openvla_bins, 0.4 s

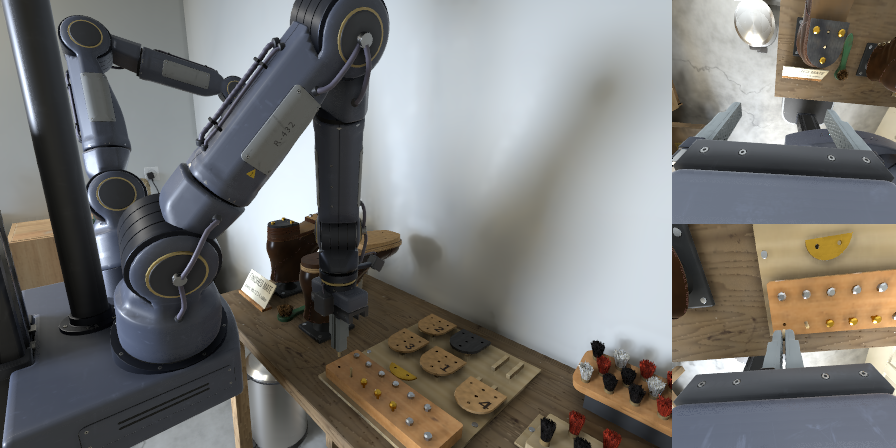R 6 226 673, 1 96 27, 62 20 -76, 4. L -269 -132 978, 0 96 26, 63 20 -75, 110. Base. Camera 473, 0 -96 -27

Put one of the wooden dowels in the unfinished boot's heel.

127 62 114 128 128 128 0 128 128 128 128 128 128 255 128 128 128
